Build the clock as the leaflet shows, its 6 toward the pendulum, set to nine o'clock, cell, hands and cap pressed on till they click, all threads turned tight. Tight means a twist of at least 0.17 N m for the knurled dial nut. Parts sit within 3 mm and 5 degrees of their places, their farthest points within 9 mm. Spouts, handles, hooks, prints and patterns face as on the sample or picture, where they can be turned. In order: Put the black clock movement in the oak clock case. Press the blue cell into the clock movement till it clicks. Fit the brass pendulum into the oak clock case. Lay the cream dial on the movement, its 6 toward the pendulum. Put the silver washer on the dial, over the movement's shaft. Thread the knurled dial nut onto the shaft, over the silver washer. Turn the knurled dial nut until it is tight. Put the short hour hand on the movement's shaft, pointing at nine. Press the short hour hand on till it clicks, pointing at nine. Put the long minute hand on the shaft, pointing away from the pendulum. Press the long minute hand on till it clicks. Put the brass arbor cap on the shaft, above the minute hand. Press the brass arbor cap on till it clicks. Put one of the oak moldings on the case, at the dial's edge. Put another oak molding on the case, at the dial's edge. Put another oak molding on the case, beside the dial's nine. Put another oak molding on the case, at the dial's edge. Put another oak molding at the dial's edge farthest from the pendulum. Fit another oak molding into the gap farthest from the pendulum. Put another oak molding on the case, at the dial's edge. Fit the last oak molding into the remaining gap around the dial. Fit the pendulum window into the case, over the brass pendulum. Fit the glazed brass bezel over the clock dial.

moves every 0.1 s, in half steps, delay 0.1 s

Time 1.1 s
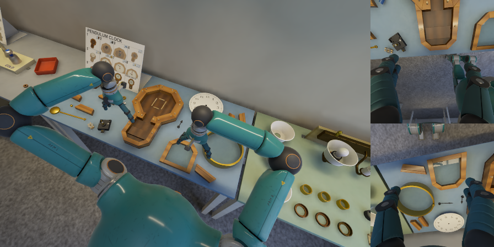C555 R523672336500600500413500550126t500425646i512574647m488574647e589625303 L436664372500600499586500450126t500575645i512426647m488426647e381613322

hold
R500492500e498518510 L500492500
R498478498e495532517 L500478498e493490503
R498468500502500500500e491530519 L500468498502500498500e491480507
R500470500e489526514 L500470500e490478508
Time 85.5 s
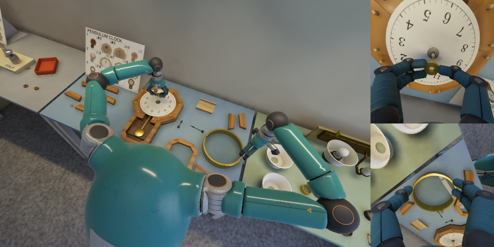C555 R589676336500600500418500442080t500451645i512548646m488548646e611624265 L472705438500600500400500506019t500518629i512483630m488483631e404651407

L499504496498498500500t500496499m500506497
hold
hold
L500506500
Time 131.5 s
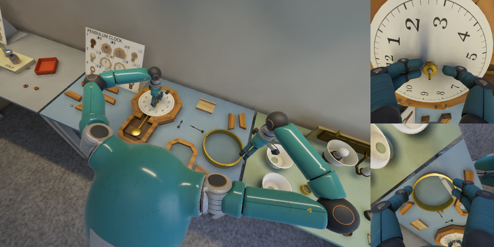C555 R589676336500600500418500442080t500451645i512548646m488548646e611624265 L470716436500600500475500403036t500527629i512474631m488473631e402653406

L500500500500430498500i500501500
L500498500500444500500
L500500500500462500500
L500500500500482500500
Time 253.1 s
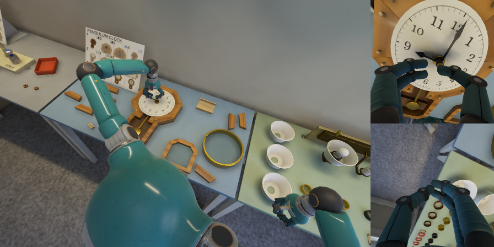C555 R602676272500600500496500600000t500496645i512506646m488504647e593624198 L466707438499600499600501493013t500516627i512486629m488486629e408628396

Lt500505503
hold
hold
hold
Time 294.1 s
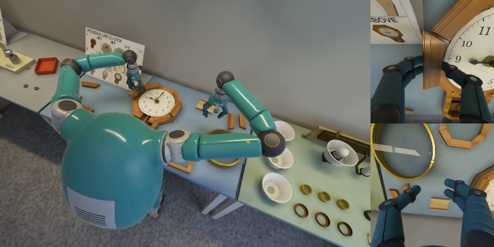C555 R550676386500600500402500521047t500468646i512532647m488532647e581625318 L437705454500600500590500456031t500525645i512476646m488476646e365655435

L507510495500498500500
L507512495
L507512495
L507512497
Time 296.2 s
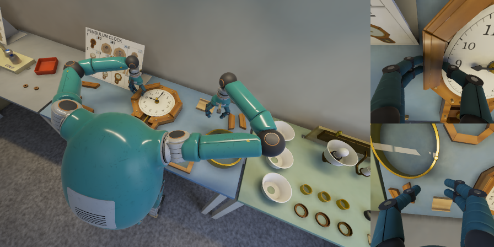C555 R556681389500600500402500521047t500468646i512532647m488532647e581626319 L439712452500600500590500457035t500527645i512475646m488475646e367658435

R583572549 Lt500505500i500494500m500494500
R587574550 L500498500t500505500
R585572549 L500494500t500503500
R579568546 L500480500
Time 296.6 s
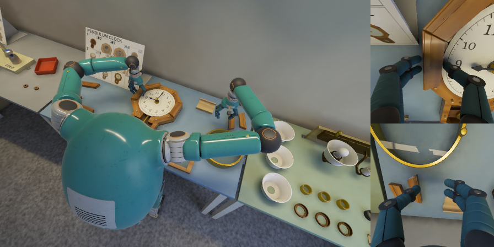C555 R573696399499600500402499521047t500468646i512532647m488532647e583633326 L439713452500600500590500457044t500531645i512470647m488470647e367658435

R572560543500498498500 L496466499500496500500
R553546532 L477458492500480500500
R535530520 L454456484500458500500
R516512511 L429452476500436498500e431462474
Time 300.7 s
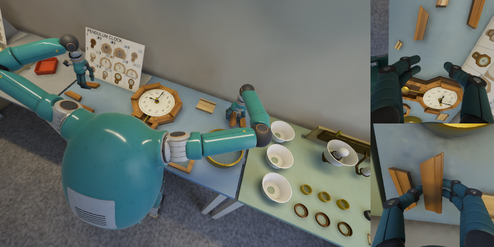C555 R590709410500600500401500513031t500476645i512525646m488525646e584642336 L381676431500600500514500599046t500532645i512469647m488469647e320625389

R397472494500444500500
R387484495500436500500
R383490494500436502500
R381490494500436502500e500502526
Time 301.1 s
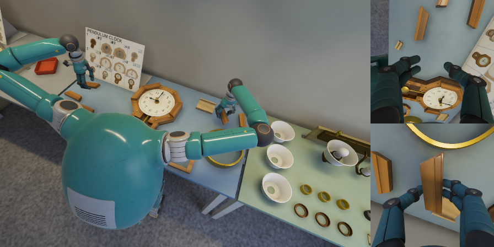C555 R567704409501600500405501470031t500476645i512525646m488525646e584641337 L381676431500600500514500599046t500532645i512469647m488469647e320625389

R383490494500436502500
R383490494500436502500
R384490492500436502500
R383490494500436502500
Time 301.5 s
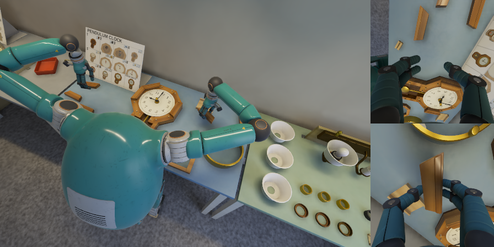C555 R542702407500600500430500429031t500476645i512525646m488525646e583644347 L381676431500600500514500599046t500532645i512469647m488469647e320625389

R383490494500436500500
R383490494500436500500e467520588
R384490492500438502500e458516590
R384490492498438502500e447518596
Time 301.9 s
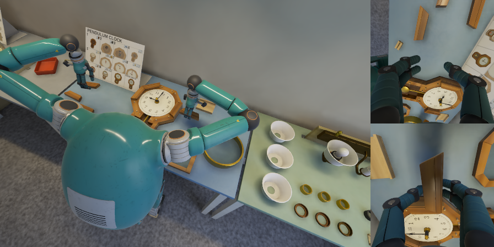C555 R516699406501600501472501404031t500476645i512525646m488525646e575649366 L381676431499600500514500599046t500532645i512469647m488469647e320625389

R384492492498436502500e434518598
R387494495500438500500
R401506495502446500500
R424522495500458502500
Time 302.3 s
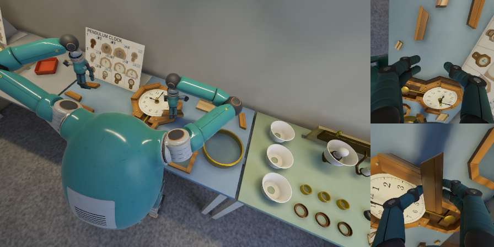C555 R494698404501600500513500401031t500476645i512525646m488525646e564652382 L381676431499600500514500599046t500532645i512469647m488469647e320624389

R456532496500476502500
R484532499
R498520500
hold
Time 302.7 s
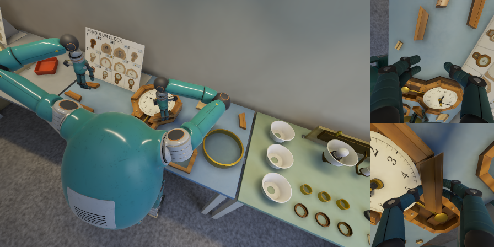C555 R483704404500600500533500406031t500476645i512525646m488525646e555657390 L381676431500600500514500599046t500532645i512469647m488469647e320624389

R502502500500500500500
hold
hold
R497506504
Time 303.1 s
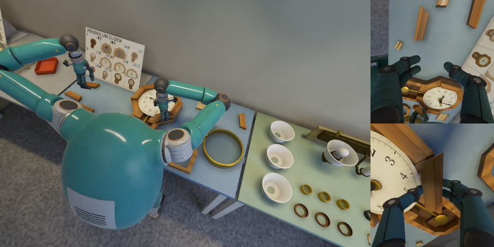C555 R483705404500600500533500406031t500476645i512525646m488525646e555657389 L381676431500600500514500599046t500532645i512469647m488469647e320624389

R495512507500498500500
R494514509
R497512508
R497510506
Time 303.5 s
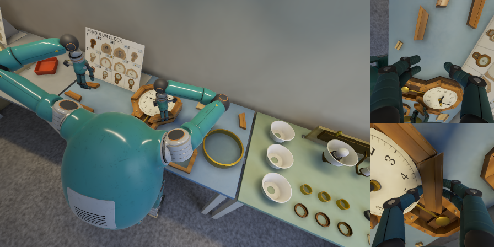C555 R482707405500600500534500406031t500476645i512525646m488525646e554659390 L381676431500600500514500599046t500532645i512469647m488469647e320624389

R499512506
R499514504
R500516500
R500510500
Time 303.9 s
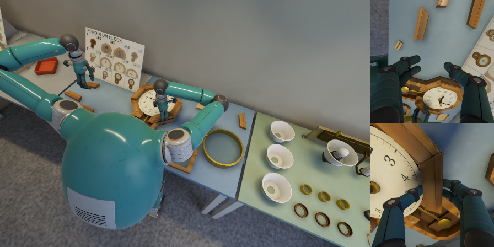C555 R482710406500600500534500406031t500476645i512525646m488525646e554661390 L381676431500600500514500599046t500532645i512469647m488469647e320624389

hold
hold
R500506500
R500512500
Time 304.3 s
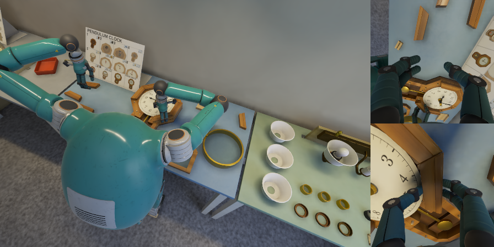C555 R482711406500600500534500406031t500476645i512525646m488525646e554661390 L381676431500600500514500599046t500532645i512469647m488469647e320624389

R500510500
Rt500525490m500478492
hold
hold
R502504500t500513496i500488497m500488497 L494508511t500503501i500497500m500497500
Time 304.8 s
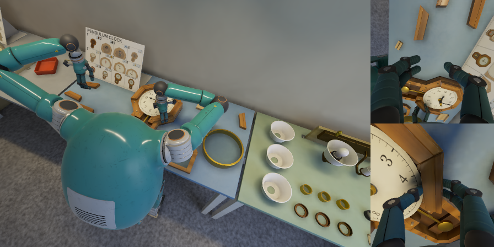C555 R482712406500600501534501406031t500476645i512525646m488525646e554662390 L381676431500600500514500599046t500532645i512469647m488469647e320624389

R502502500t500500499i500499500m500499500 L484518524
Rt500499500i500501500m500501500 L472532542i500498500m500498500
Rt500498500i500503500m500503500 L464544557t500501500
Rt500497500i500504500m500504500 L456554569
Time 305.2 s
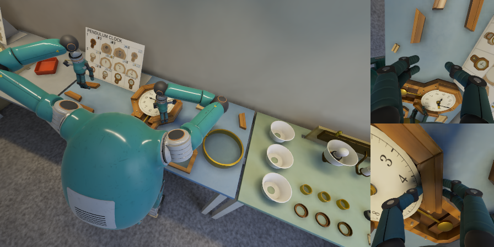C555 R482712406500600500534500406034t500475644i512526647m488526647e554662390 L377680436500600500514500599051t500535646i512466646m488466646e320625389

R500500500t500494501i500505500m500505500 L450560577500500500500
Rt500492501 L448562578
R500496500t500492501i500502500 L448562578
R500484500t500493501 L448562578
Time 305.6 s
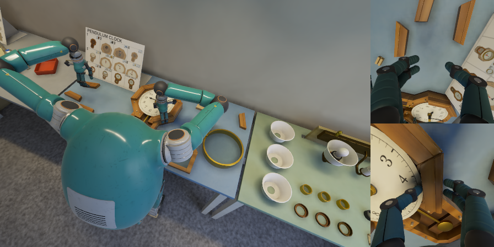C555 R482712406500600500534500406045t500469645i512531647m488531647e554661390 L365694454500600499514501599052t500535646i512466646m488466646e321632396

R504470499500502500500t500498501 L450560579e516534539
R519464495500516500500t500501500 L453556573e518530538
R541462489500534500500 L461546562
R566458481500554500500 L472534546
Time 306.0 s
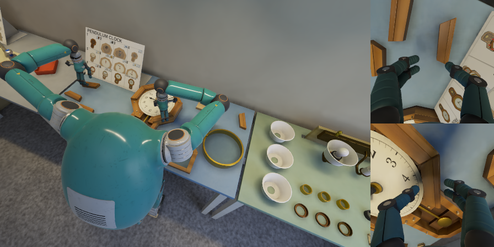C555 R484707406500600500529500404049t500465646i512531647m488532647e556658389 L355705469500600499514501599052t500535646i512466646m488466646e324637402

R584458474498570500500t500501500e571458429 L480522531
R595460470498578500500e574452411 L491510515
R598458470500582500500
R599458468498584500500
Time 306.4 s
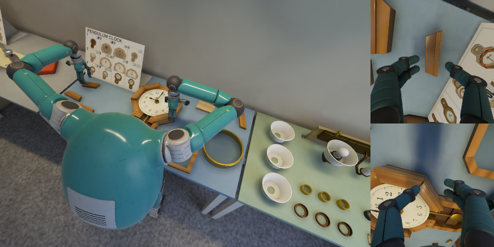C555 R501697401500600500480500402048t500467646i512531647m488532647e570650375 L351711476500600500514500599052t500535646i512466646m488466646e326641406

R598456470498582500500
R598456470498582500500
R598458470498582498500
R598458470498582498500
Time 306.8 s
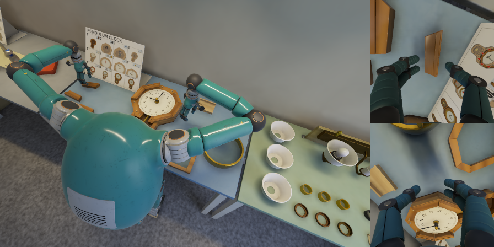C555 R525687393499600500421500439047t500467646i512531647m488532647e583636342 L351711476500600500514500599052t500535646i512466646m488466646e326641406

R592460473500578500500
R581464475500568500500
R566472481498554498500
R547480486498538498500
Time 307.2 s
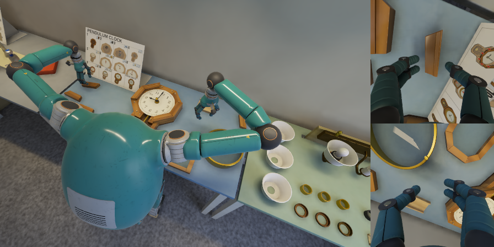C555 R544678387500600500401500490047t500467646i512531647m488532647e582626322 L351711476500600500514500599052t500535646i512466646m488466646e326641406

R530488491500524500500
R515494496500512500500
R504498499
hold
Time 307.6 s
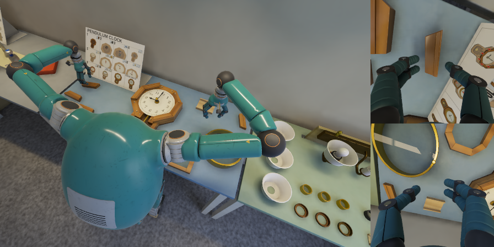C555 R550676385500600500400500506047t500467646i512531647m488532647e581625318 L351711476500600500514500599052t500535646i512466646m488466646e326641406

hold
L496516499500502500500
L494532499
L496538499
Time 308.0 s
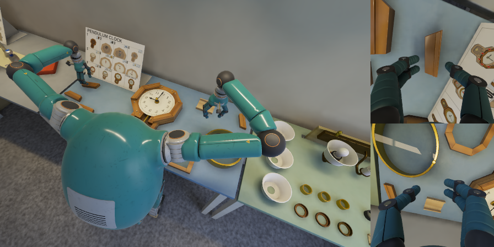C555 R550676385500600500400500505047t500467646i512531647m488532647e581625318 L350713476500600500515500599052t500535646i512466646m488466646e326642407

L498534500500502500500
L500530500
L500524500t500496500i500504500m500504500
L500516500t500495500i500505500m500505500
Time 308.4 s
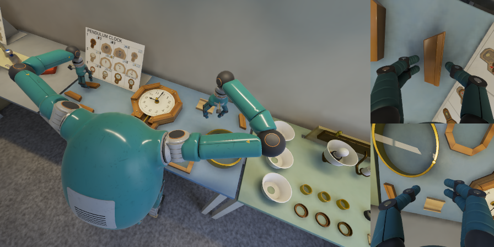C555 R550676386500600500400500505047t500467646i512531647m488532647e581625318 L350719476500600500516500599052t500535646i512466646m488466646e326644407

Lt500495500i500505500m500505500
Lt500495500i500505500m500505500
L500500500t500495500i500505500m500505500
Lt500495500i500505500m500505500
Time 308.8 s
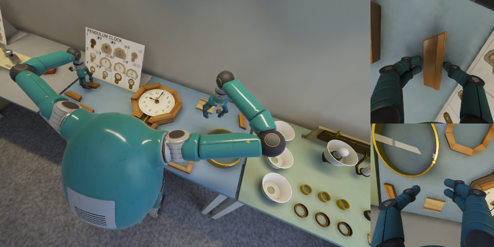C555 R550676386500600500400500505047t500467646i512531647m488532647e581625318 L350722476500600500516500599041t500530646i512471647m488471647e327645407

Lt500495500i500505500m500505500
Lt500499500i500501500m500501500
Lt500489497i500507498m500507498
L500498502t500479492i500515495m500515495
L500486502t500472488i500521493m500521493
L500470500
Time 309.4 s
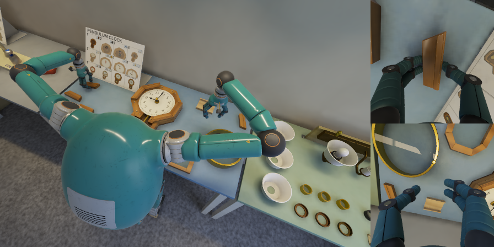C555 R550676386500600500400500505047t500467646i512531647m488532647e581625318 L350721476500600500516500599032t500525645i512475646m488476646e327645407

L500448498i500522493m500521493
L502430498
L515414496
L534408494498502500500
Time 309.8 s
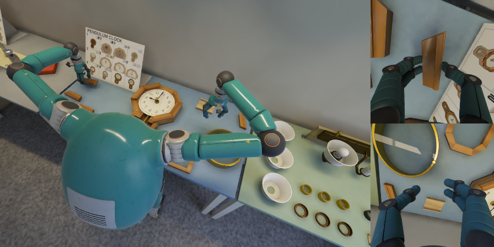C555 R550676386500600500400500505047t500467646i512531647m488532647e581625318 L350711476500600500516500599031t500524645i512475646m488476646e326642406

L568432483498504500500
L597466476500506500500
L610488472500506500500
L612494473500506500500
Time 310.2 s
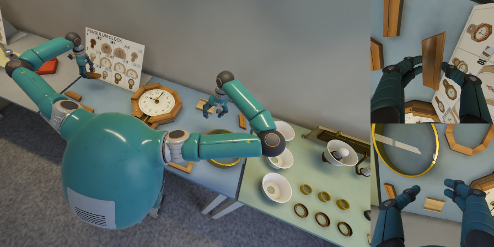C555 R550676386500600500400500505047t500467646i512531647m488532647e581625318 L367696472500600500519500598031t500524645i512475646m488476646e329639409

L614498473500508500500
L616498473500508500500e541510544
L615498471498508500500
L612496473498508500500
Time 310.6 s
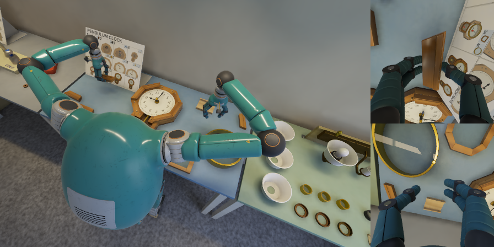C555 R550676386500600500400500505047t500467646i512531647m488532647e581625318 L389696467499600500524500597031t500524645i512475646m488476646e335641416

L612496473500506498500
L615496471500506498500
L615496471500508500500
L614498473500508500500
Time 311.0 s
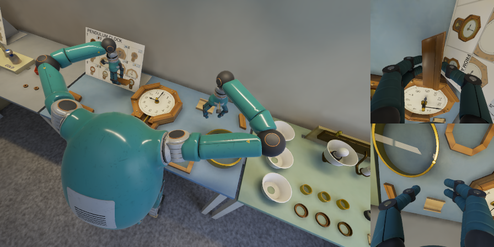C555 R550676386500600500400500505047t500467646i512531647m488532647e581625318 L413695460500600500529500596031t500524645i512475646m488476646e348645426

L616498475500506498500
L615498483500506498500e597502535
L614500497500508500500e605498528
L613502514500508500500
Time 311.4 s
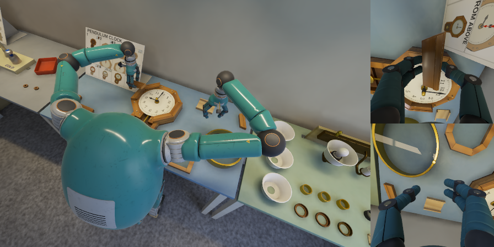C555 R550676386500600500400500505047t500467646i512531647m488532647e581625318 L439695456500600500534500594031t500524645i512475646m488476646e368647435

L613502528500508498500
L609508537500508500500
L608506543500508500500
L604510542502506498500
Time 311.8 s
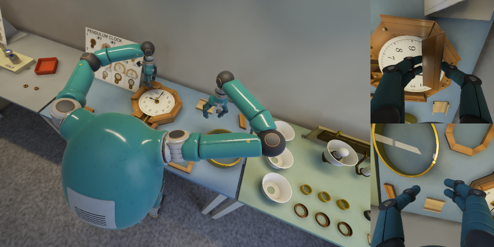C555 R550676386500600500400500505047t500467646i512531647m488532647e581625318 L466696462499600499540501592031t500524645i512475646m488476646e401647438

L591522538502506498500
L570536530
L539542519
L515536509502502498500
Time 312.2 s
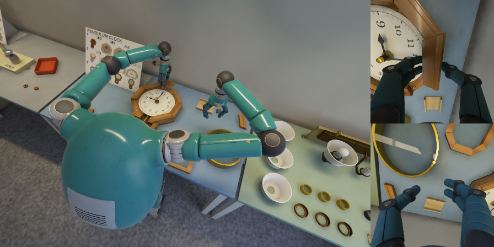C555 R550676386500600500400500505047t500467646i512531647m488532647e581625318 L485702469500600499543501590031t500524645i512475646m488476646e421648433

L501522504
hold
hold
hold
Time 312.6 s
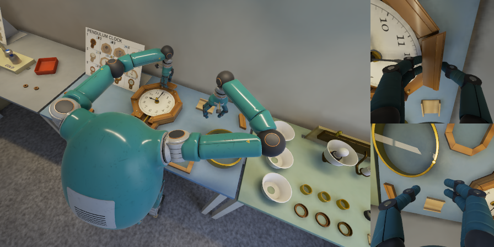C555 R550676386500600500400500505047t500467646i512531647m488532647e581625318 L485706470500600500544500590031t500524645i512475646m488476646e421650433

L498508500
L498514500
L496514497
L499510496
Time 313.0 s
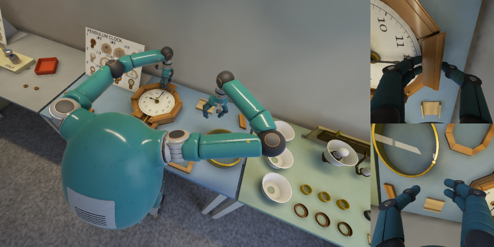C555 R550676386500600500400500505047t500467646i512531647m488532647e581625318 L485708470500600500544500590031t500524645i512475646m488476646e420651433

L497510495
L497512495
L498514498
L500516498
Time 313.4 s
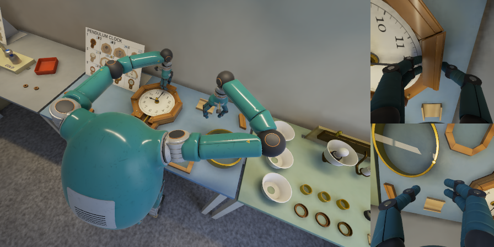C555 R550676386500600500400500505047t500467646i512531647m488532647e581625318 L484711469500600500544500590031t500524645i512475646m488476646e419653434

hold
L500504500
hold
hold
L500506500
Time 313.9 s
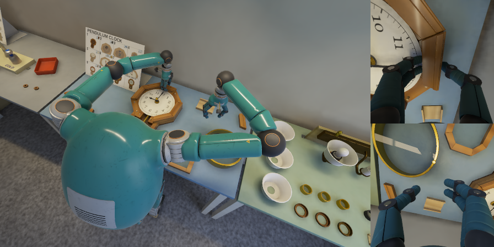C555 R550676386500600500400500505047t500467646i512531647m488532647e581625318 L484712469500600500544500590031t500524645i512475646m488476646e419654434

L500512500
L500512500
Lt500475490i500522492m500522492
hold
hold
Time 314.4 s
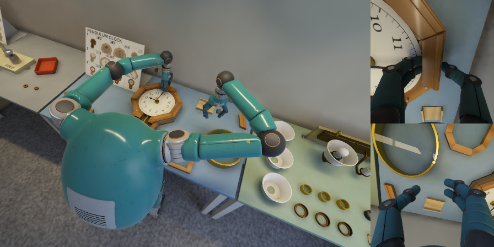C555 R550676385500600500400500505047t500467646i512531647m488532647e581624318 L484713469500600500544500590031t500524645i512475646m488476646e419654433

R515510507t500498500i500503500m500502500 L500504502t500487496i500511497m500511497
R532520516 L500502502t500499500i500500501m500500501
R556532526i500502500 Lt500501500i500498500m500498500
R575544535 L500502500t500502500i500497500m500497500
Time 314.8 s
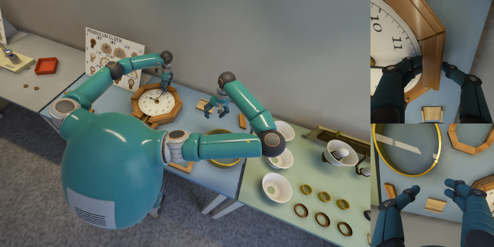C555 R554679388500600500400500505050t500466646i512533647m488533647e581625319 L484713469500600500544500590034t500526645i512474647m488475647e419654433

R591554540 Lt500503500i500497500m500497500
R598558543 Li500497500m500497500
R600560546 L500500500i500497500m500497500
R600560546 L500496500i500497500m500496500
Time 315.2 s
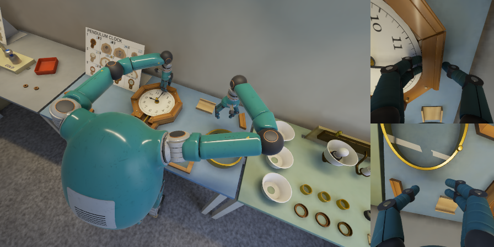C555 R571689395499600499400499505051t500465646i512534647m488533647e582629322 L484713469500600500544500590038t500528645i512473646m488473646e419654434

R598560545 L500482500
R598558545e505538552 L496466499500502500500i500499500
R592556542 L473460491500514500500t500501500m500500501
R583548539 L445462480500528500500t500502500i500501500m500501500
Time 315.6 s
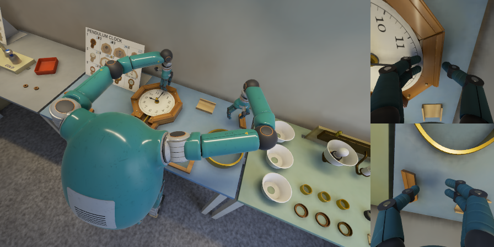C555 R593702405499600499400499505051t500465646i512534647m488533647e584638332 L484709469500600500544500590042t500529645i512470646m488470646e418652434

R560538529 L416464471498540500500m500501500
R539522521 L398468466498548502500
R518510511 L391470463498552502500
L391470461498554502500
